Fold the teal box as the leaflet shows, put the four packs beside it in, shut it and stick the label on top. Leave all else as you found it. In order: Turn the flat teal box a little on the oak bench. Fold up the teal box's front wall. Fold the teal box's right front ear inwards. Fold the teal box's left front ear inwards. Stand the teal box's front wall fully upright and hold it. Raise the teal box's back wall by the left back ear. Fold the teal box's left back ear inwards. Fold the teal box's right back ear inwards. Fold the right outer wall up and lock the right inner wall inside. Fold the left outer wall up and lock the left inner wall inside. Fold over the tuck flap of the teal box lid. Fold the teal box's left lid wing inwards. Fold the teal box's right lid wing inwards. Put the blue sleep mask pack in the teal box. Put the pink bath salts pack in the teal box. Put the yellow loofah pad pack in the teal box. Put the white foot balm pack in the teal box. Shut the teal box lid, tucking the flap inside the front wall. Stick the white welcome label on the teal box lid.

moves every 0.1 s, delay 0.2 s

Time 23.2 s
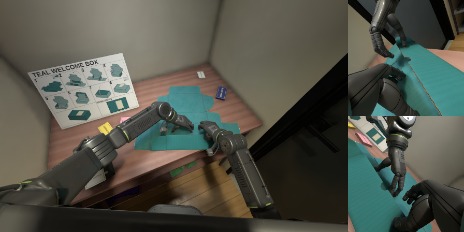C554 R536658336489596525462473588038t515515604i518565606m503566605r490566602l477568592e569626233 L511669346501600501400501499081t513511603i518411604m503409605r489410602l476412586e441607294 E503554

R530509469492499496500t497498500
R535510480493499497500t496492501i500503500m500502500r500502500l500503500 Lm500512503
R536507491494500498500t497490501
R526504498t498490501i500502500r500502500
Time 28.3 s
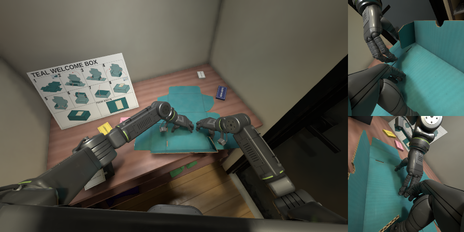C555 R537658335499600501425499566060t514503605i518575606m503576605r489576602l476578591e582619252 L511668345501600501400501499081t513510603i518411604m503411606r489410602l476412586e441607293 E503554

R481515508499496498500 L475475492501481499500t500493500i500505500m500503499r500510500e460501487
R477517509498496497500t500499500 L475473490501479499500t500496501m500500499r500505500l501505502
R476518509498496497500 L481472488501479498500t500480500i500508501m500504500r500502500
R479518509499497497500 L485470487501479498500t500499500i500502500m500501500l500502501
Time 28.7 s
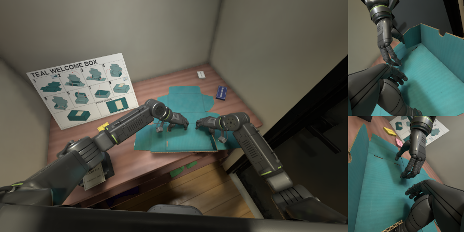C555 R537662339499600500423499563075t513496605i518583606m503583605r489583602l477581589e582618255 L504661343500600501402500482063t513499604i518423605m503423605r490423602l476420590e431607290 E503554

R486517506499498498500 L488472483501479498500
R492515502 L487476478501479498500
R497510500 L485484473501479498500
L483491471501479497500
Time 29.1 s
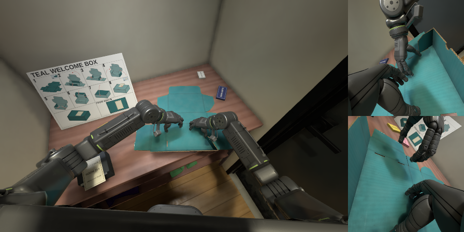C555 R531668342502600498420503561075t513495605i518583606m503583605r489584602l477581589e576618260 L499651339502600503409503458058t513495605i518425606m503425605r490423602l477423591e420608284 E503554

L482498470501479497500
Rm501503502 L482501470501478498500
L482503469501478498500
Rm501504502 L482503469501479498500
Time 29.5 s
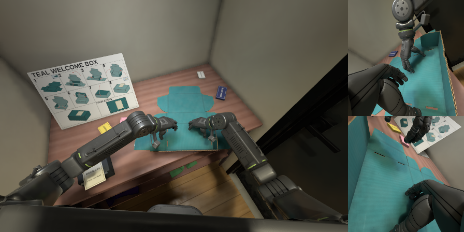C555 R531669343501600499420501561074t513495605i518583606m503581604r489584602l477581589e575619262 L493648330504600505423506437060t513497604i518424605m503424605r490423602l477423591e412612274 E503554

Ri500501499m501505502 L481503469501479498500
Rm501506502 L482503471501480498500
L487502480501486499500
Rm500507502
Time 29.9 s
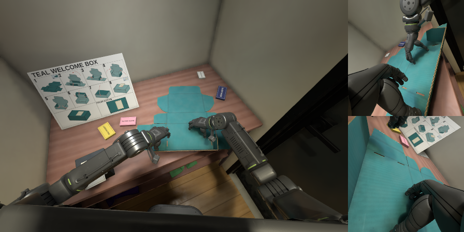C555 R531669343501600500421501561073t513496605i518583605m503580605r489584602l477581589e575619262 L487649319505600508442509419060t513497604i518424605m503424605r490423602l477423591e408615259 E503554

hold
Ri500500501m501508501
L500500500
Rm501509501
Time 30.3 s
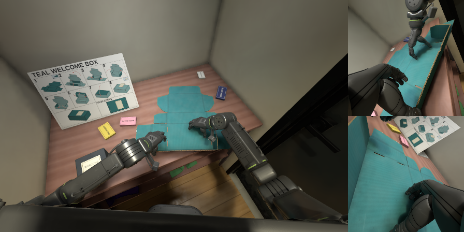C555 R531668343501600500421501561074t513496605i518584605m503581605r489584602l477581589e575619262 L484649316505599509450510414060t513497604i518424605m503424605r490423602l477423591e407616252 E503554

Ri500499500 L498510500500502500500
Rm500510501 L496526501499505501500
Rm500510500 L494536504499506501500
Rm500510500 L495534508
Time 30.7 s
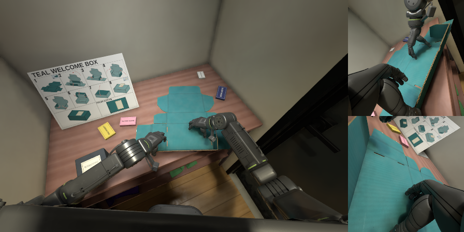C555 R531668343501600500421501561074t513496605i518583606m503581606r489584602l477582589e574619262 L484651316505599509449510415060t513497604i518424605m503424605r490423602l477423591e406616252 E503554

Rm501511500 L498521515499505500500
L501506523499510501500
Rm501512500 L504494528498515501500
L508489529498517501500
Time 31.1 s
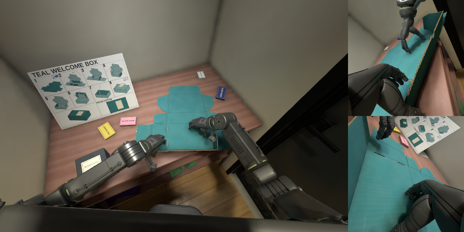C554 R531668343501600500421501561074t513496605i518583605m503581605r489584602l477582589e575619262 L483661319505600507443509418060t513497604i518424605m503424605r490423602l477423591e406616253 E503554

L514488526498518501500
L521489523498518501500
Rm501513499 L527490518499518501500t500496501i500501500m500501500r500505500l500504501
L533493513499518502500t501486500i500506500m500503500r500506500l500505501
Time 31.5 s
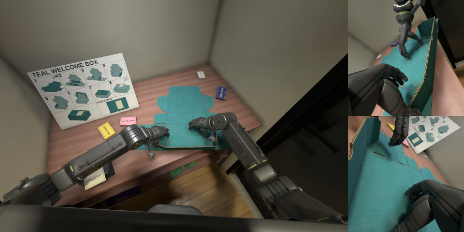C555 R531668343501600500421501561074t513496605i518583605m503581605r489584602l477582589e575619262 L486658327504600504429506430062t513498604i518424605m503424605r490423602l477423591e406612266 E503554

Rm500514499 L535496506499515502500t501474498i500512500m500507500
L535500500498510502500t503462491i499519498m500510498
Rm500510500 L532502495t502475495i499511499m500506499
L528505490499502501500t499516501i500494500m500499500r500501500
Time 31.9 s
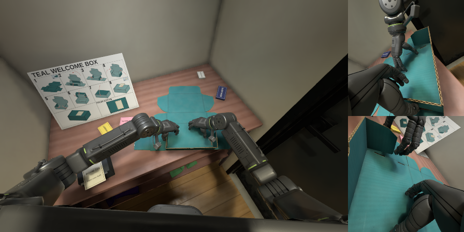C555 R531669343501600500421501561076t513496605i518583605m504585605r489584602l477582589e575619262 L497656332502600502415503447039t513483604i518433605m503429605r490429602l477428592e413610277 E503554

Rm500509500 L524507486499501501500t498528504i501491501m500499501r500503500l500502500
L519509482499500501500t499528502
L513510481i501500500m500503501r500504500l500504500
Rm499508501 L508510481i500501500
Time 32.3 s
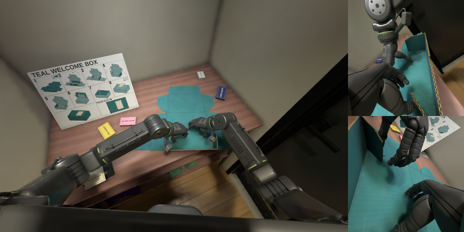C555 R531669343501600500421501561076t513496605i518583605m504585605r489584602l477582589e574619262 L507658328501600500413501450042t512487604i518433605m503432605r490431602l477429592e421613280 E503554

Rm499507501 L504508484500500500500t501503500
Lt501499501
Lt502497501
Rm500507501 L500501499t502495501
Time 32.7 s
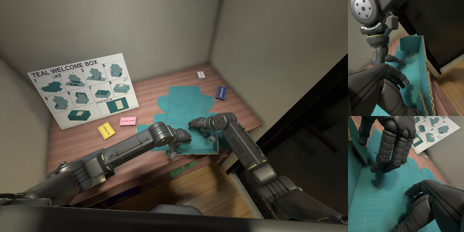C555 R531668343501600500420501561076t513496605i518583605m503585605r489584602l477583589e575619262 L510661322500600500414500450050t511497604i518434605m503434606r490434602l477432592e424615277 E503554

Lt503493500
Rm499506501 Lt503493500
L499489503501500499500t503493500
L498468507502499497500
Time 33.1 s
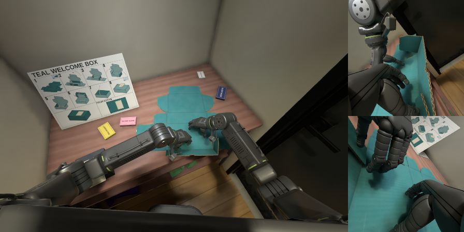C555 R531668343501600500420501561076t513496605i518583605m503585605r489584602l477583589e575619262 L510661321500600500414500450045t512492605i518434605m503435606r490434602l477433592e424616276 E503554

L489456514503498495500t502496500e483487510
Rm500505501 L475458520504498494500
L460469525504498493500t499500500
R500507499498500498500 L450481528504498493500
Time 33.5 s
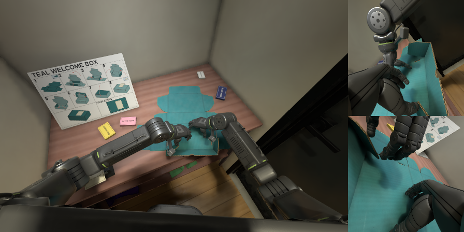C555 R531668343501600500420500561076t513496605i518583605m503585605r489584602l477583589e574619262 L508651324504600503414505449039t514486605i518434605m503435606r490434602l477433592e421614278 E503554

R500499499m499505500 L454490524503498494500
R500485499m499505500 L471496515502499497500t499501500
R500471497499503500500t500505500i500495500m500496500r500495500l500495502
R502460492501510502500t500510500i500489500m501490500r500489500l500490503e506503488 L497499501
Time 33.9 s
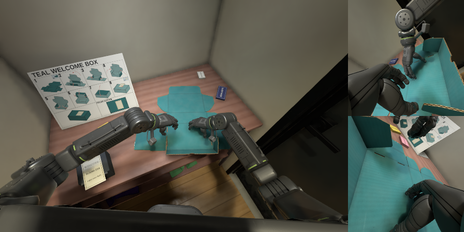C555 R531668343501600500420501560077t513496605i518583605m503586606r489584602l477583589e575619261 L494644333511599507416513447039t513486605i518434605m503435606r490434602l477433592e409607278 E503554

R502458486502516504500t500511500i500489500m501489500r500489500l500488502
R501459483503519505500t500510500i500489500m500489500r500489500l500488500
R498465479503520506500t500510500i500489500m500489500r500488500
R493474473504520506500t500510500i500490500m500488500r500490500l500498499
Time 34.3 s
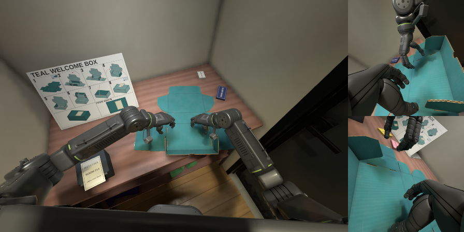C555 R531657340499600500426499568059t513504605i518573606m504578606r489574602l477572593e577619257 L492644334512599507416514447040t513487605i518434605m503435606r490434602l477433592e406606276 E503554

R489484467504520506500t500508500i500495500m500489500r500495500l500498500
R486493462504519506500t500503500i500497500m500494500r500498500
R485498460503519506500t500502499i500497499m500499499r500499500
R484501459503520506500t501512497i500493498m500497498
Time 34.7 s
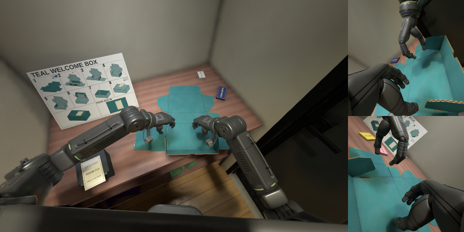C555 R528647331493600507447490584033t513516605i518562606m504563606r489562602l477564591e576623246 L492644334512599507416514447040t513487605i518434605m503435606r490434602l477433592e406606276 E503554

R484502459503520506500t500501500i500501500m500499500
R484503460504520506500i500502501e479500445
R487502467503516505500e489496458
R492501480i500501500e496497477
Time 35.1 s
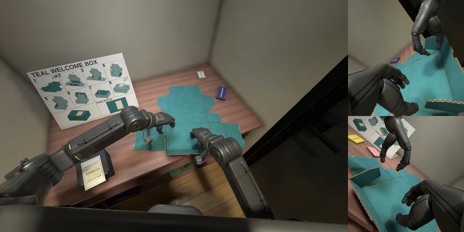C555 R523647319488599512467484593023t513523603i518557604m504561604r489561602l477563592e567626227 L492644334512599507416514447040t513487605i518434605m503435606r490434602l477433592e406606277 E503554

R497500491501504501500e499498491
Re500500498
hold
hold
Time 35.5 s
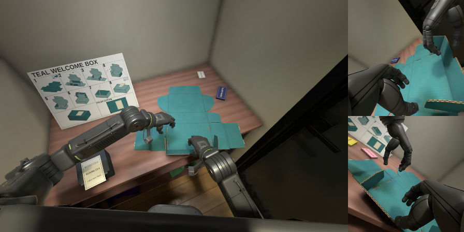C555 R519648311486598517481480596030t513518605i518560605m504561605r489561602l477563592e564626217 L492644334512599507416514447040t513487605i518434605m503435606r490434602l477433592e407606277 E503554

hold
hold
R501500499
R502500499
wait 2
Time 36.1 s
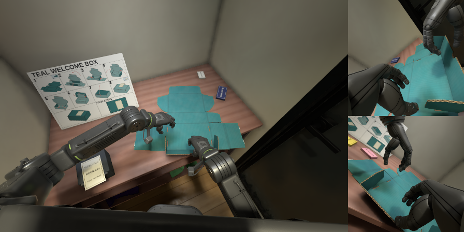C555 R519648311486598517481480596030t513518605i518561605m504561605r489561602l477563592e564625216 L492644334512599507416514447040t513487605i518434605m503435606r490434602l477433592e407606277 E503554

hold
R499522497507501502500
R498543497512502503500t500504500i500498500m500497500r500497500l500497500
R498548501512501503500t500506500i500495500m500495500r500494500l500495500
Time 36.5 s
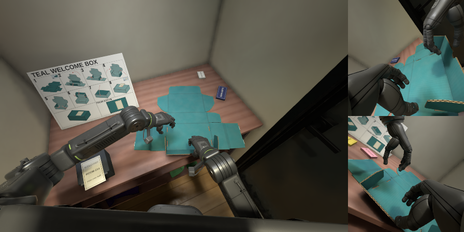C555 R520648311486598517481480596030t513518605i518561605m504561605r489561602l477563592e564625216 L492644334512599507416514447040t513487605i518434605m503435606r490434602l477433592e406606277 E503554

R499538508m500495500l500495500
R499528514t500505500i500495500m500494500r500494500l500495500e501504514
R499522516499500500500t500504500i500495500m500494500r500494500l500495500e506504522
R500514513493499498500t500505500i500495500m500494500r500494500l500495500e509504528
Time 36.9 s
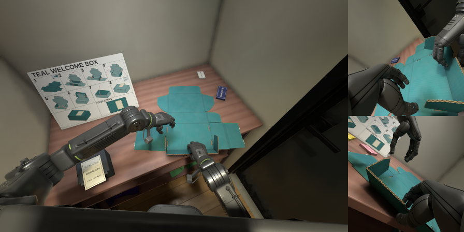C555 R519662313484594529483468593020t513524605i518556605m504556606r489556602l477558592e563624211 L492644334512599507416514447040t513487605i518434605m503435606r490434602l477433592e407606277 E503554

R500507510486499497500t500505500i500495500m500494500r500494500l500495500e509504532 L499499501501500499500
R500503508482498496500t500505500i500495500m500494500r500494500l500495500 L489498514503497495500
R500502508480498495500t500499500i500495500m500494500r500494500l500495500 L478496529505495491500
R500503508479498495500i500498500r500495500l500495500 L470498541506493488500
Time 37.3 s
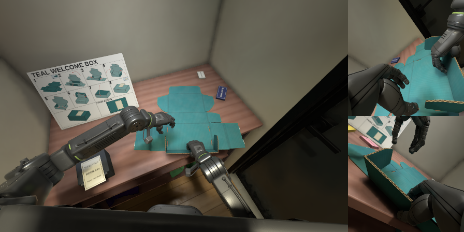C555 R519668318485597519482478596008t513529605i518550605m504549606r489548603l477551592e565626219 L492644335512599508416515447040t513487605i518434605m503435606r490434602l477433592e406606277 E503554

R499503508479498495500t501517493i499492496m500496497l500495500 L467502545507493486500
R500503505485498497500t504535482i499485493m500494496 L470512543508492486500
R501501502t507541472i499480489m501491494 L473521540508492486500
R501492500t506538473 L475529536508492486500
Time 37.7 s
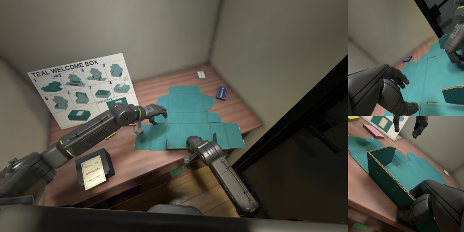C555 R519668320490599496479502598000t513533604i517545604m503544604r489543603l476545592e566627233 L483644349526595515424530443040t512487605i518434605m503435606r490434602l477433592e403603277 E503554

R500482499t505537474i498480489m500490495 L475533536508491487500
R500474499t504533478i499480490 L475536535508491487500
R500471499t503526485i499483492m499491496r500499499 L477535532508491488500
R501471499t503528483i499481490r500498499 L486526519506494491500
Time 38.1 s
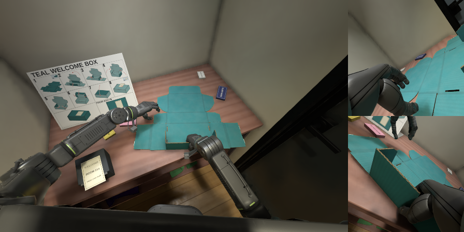C555 R519666320491599492478506597000t514536603i517547605m505545604r489543603l476544592e565627236 L476652361538589525434545440040t512487605i518434605m503435606r490434602l477433592e405605276 E503554

R501472499t504531480i499479489m502490495 L494514508
R501480499t505534476i499477487m501489493r502493496
Rr502494497
Rt505535476i499476487m500487493r501494497l500498500
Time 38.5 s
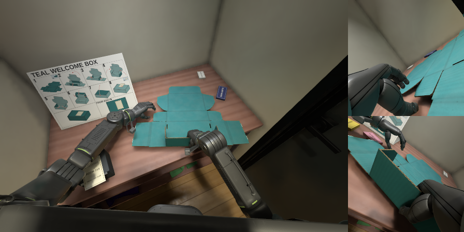C555 R519655320491599492478506597000t513536603i517547605m504545605r489542602l476544592e566627237 L470661370546582534445556439040t512487605i518434605m503435606r490434602l477433592e418614275 E503554

Rm500488494r500495497
hold
hold
hold
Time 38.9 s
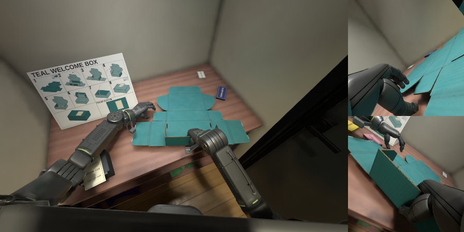C555 R519653320491599492478506597000t514536603i517546605m503544605r489541602l476542592e566627238 L470661370546582534445556439040t512487605i518434605m503435606r490434602l477433592e419614275 E503554

R500499499500500499500 L507506499
L513513500t500498500i500503500m500502500r500503500l500502500
L521513499498502499500t500495500i500502500
R501500499 L524508498496505499500t501485497i500507499m500504499r500505500l500505500
